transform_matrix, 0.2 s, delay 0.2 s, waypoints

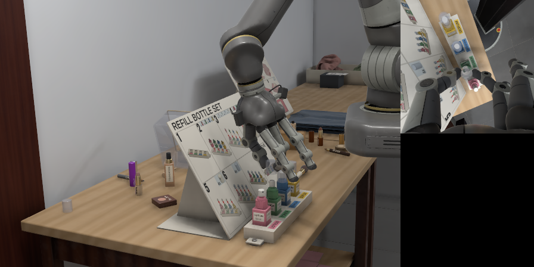R 331 194 157, -20 -17 -96, -79 61 5, 19, tips 0 -24 175, 30 98 175, 0 19 177, -30 98 175. Base. Camera 127 1476 543, 27 -93 -24, -96 -27 -3
matrix: -0.581 -0.789 -0.199 0.331 -0.771 0.612 -0.174 0.194 0.259 0.053 -0.964 0.157; gripper: 0.019; thumb: 0.000 -0.024 0.175; index: 0.030 0.098 0.175; middle: 0.000 0.019 0.177; ring: -0.030 0.098 0.175
base: 0.000 0.000 0.000

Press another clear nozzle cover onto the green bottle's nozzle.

matrix: -0.576 -0.794 -0.194 0.330 -0.776 0.606 -0.174 0.193 0.256 0.050 -0.965 0.150; gripper: 0.004; thumb: 0.000 -0.002 0.166; middle: 0.000 -0.013 0.162
